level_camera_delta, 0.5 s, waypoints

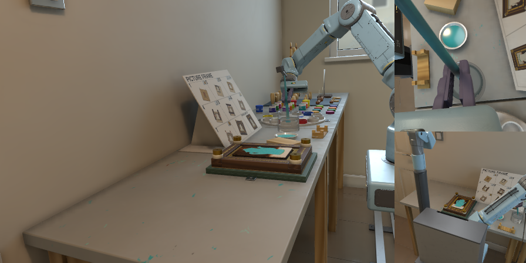R 342 170 1323, -34 64 -69, -90 0 44, 9. Base. Camera 304, -1 20 98, 100 7 0

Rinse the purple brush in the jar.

R499509487500500500491 B500500500
